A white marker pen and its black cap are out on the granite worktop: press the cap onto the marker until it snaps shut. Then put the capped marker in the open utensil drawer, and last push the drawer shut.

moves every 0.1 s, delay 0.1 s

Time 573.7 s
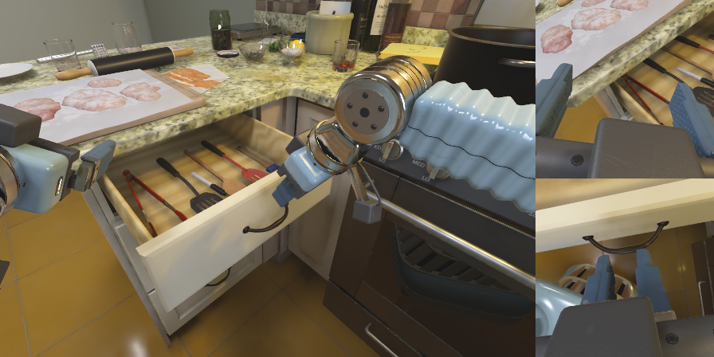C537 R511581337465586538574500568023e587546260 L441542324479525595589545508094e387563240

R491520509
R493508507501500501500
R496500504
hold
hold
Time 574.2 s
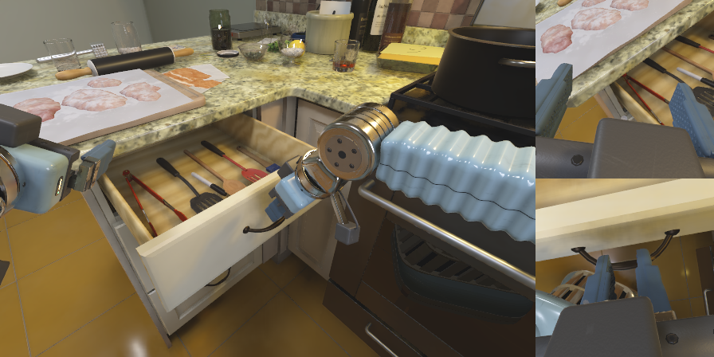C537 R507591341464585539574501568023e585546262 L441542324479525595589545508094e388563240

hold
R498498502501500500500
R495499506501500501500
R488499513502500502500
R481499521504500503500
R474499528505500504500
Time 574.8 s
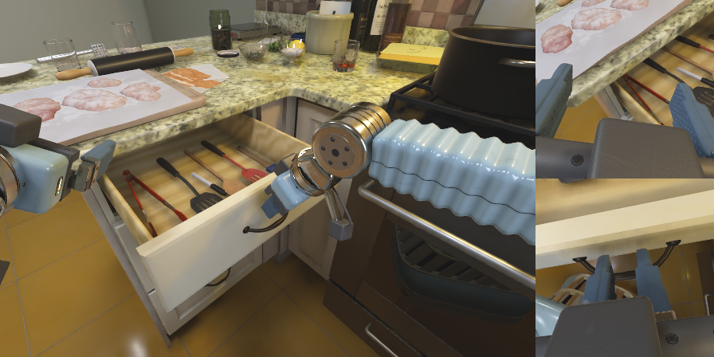C537 R505591344462584540573500568023e583545264 L441542324479525595589545508094e388563240

R468499534505500505500
R467498535505500505500
R467498536506500505500
R467498536506500505500
R467498536506501505500
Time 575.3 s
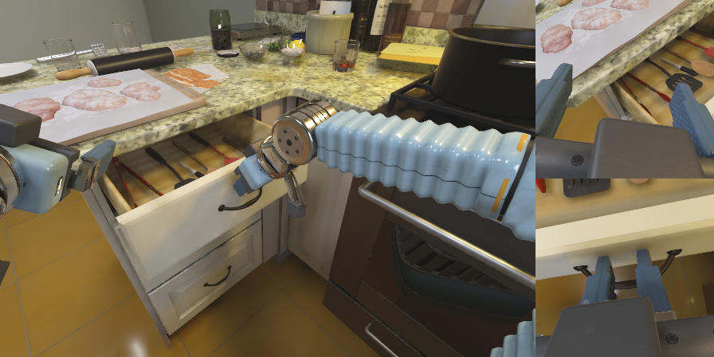C537 R489591361456577547573500568023e570541276 L441542324479525594589545508094e388563240

R467498536506501506500
R468498535506500506500
R467498536506500505500
R468498535506500505500e468506524
R471498531505500504500
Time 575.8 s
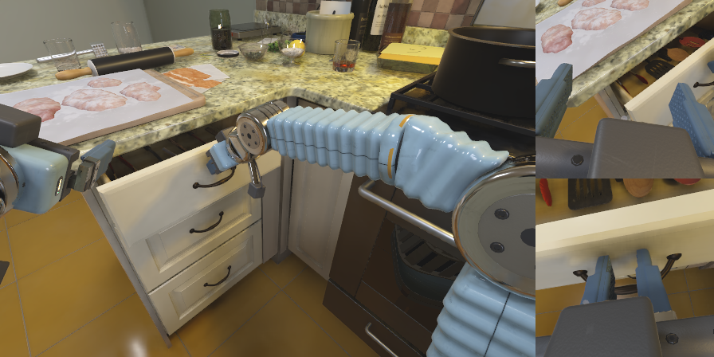C537 R472591380450568554574500567023e555542290 L441542324479525594589545508094e388563240

R476498526504500504500
R483498519
R489498512502500502500
R493497507
R496498504
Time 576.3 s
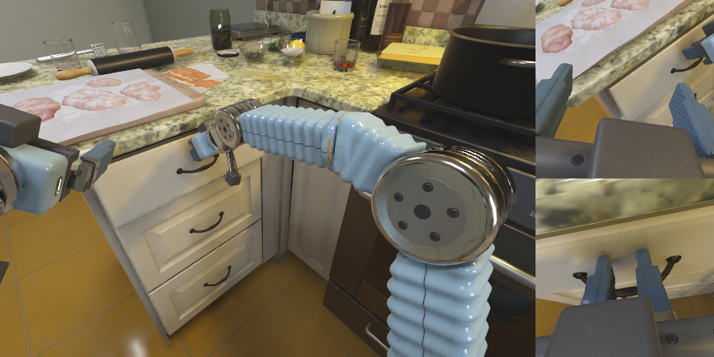C537 R460591392447562558574500568023e544546298 L441542324479525594589545508094e388563240

hold
hold
hold
R500499501
R498498502
R497499503
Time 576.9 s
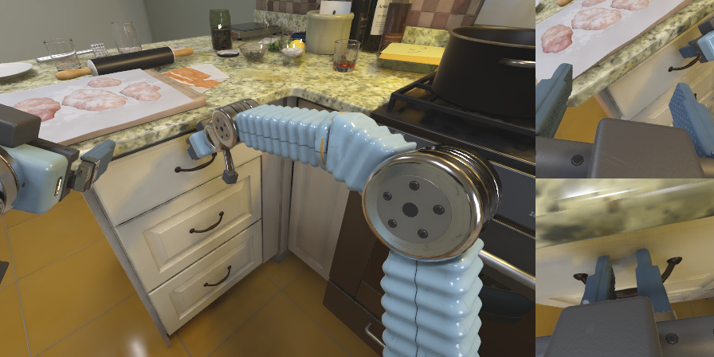C537 R458591394446561558574500568023e543546300 L441542324479525595589545508094e388563240

R497499503
hold
R500498500
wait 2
R499498502502500502500
R497498504503500503500
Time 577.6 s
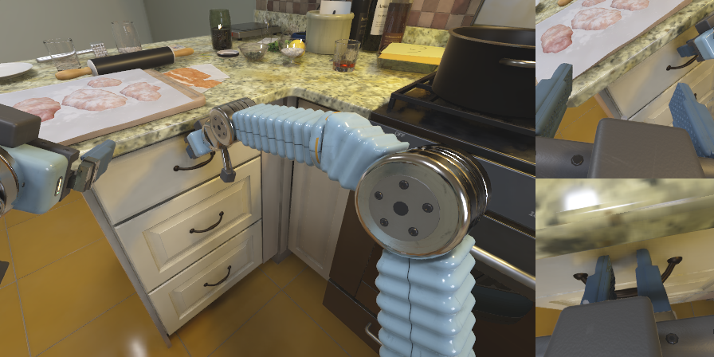C537 R457591395447561558574500568023e541547301 L441542324479525595589545508094e388563240

R497498504
hold
hold
R501498499
R506498494501501501540
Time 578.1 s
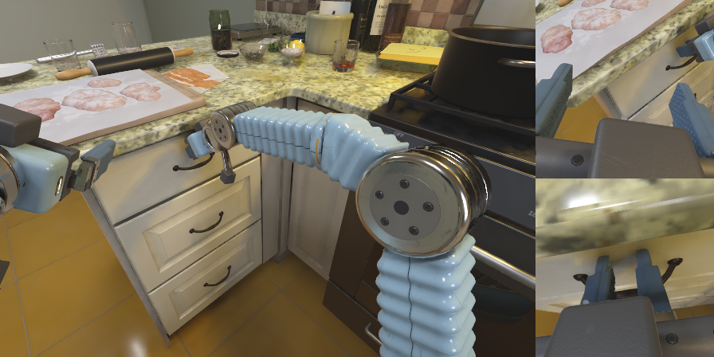C537 R457591396445559559573500568023e541547301 L441542324479525595589545508094e388563240

R518496485501501500540
R528493476500500500540
R535489473500500500540
R538487474500500500533
R538486476
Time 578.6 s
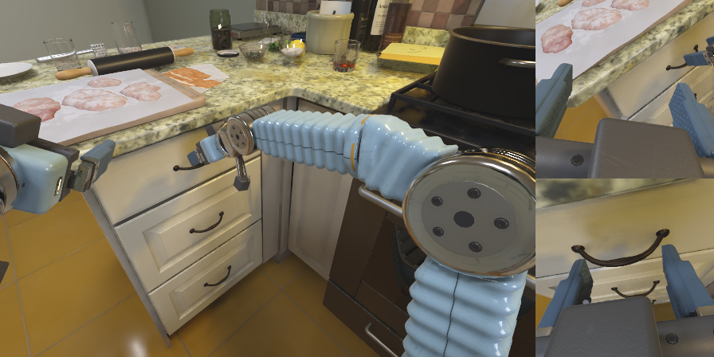C537 R467589387445558560574500568075e552543292 L441542324479525595589545508094e388563240

R534487478
R526490484
R516494490
R507497495
R503498497
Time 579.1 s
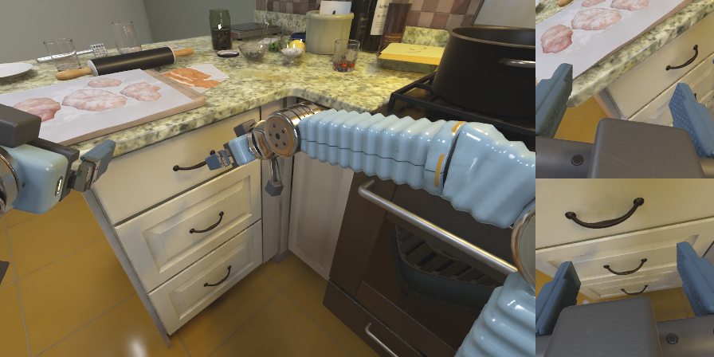C537 R481584378445558560574500568094e565541282 L441542324479525595589545508094e388563240

hold
hold
hold
hold
hold
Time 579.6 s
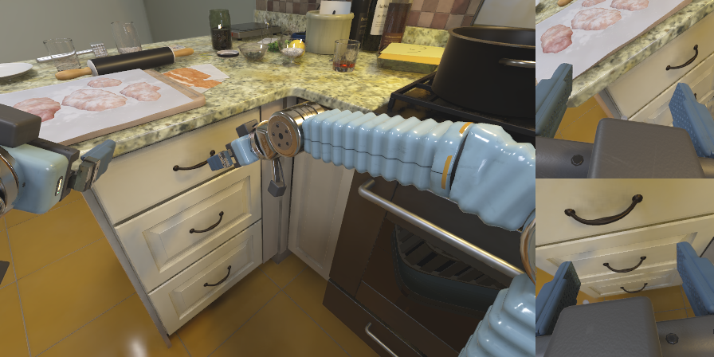C537 R482584378445558560574500568094e565541281 L441542324479525595589545508094e388563240

hold
hold
hold
hold
hold
